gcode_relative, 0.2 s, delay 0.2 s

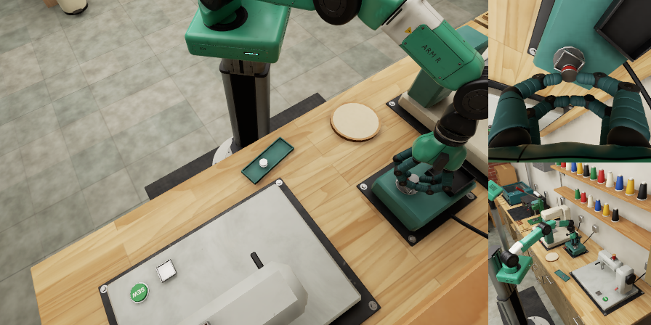R 472 562 113, 27 -5 -96, 19 98 0, 18, tips 18 -17 131, 18 17 131, -18 7 127, -18 -7 127. Camera 823 284 747, -46 -18 -87, -23 97 -8

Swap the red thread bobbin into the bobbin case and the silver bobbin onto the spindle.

G91 G1 X0.1 Y0.0 Z4.3 A-0.3 B-0.4 C0.0 S3.1
M100 (thumb) 0.0 -2.6 1.7
M100 (index) 0.0 2.0 2.0
M100 (middle) 0.0 1.2 1.1
M100 (ring) 0.0 -1.2 1.1
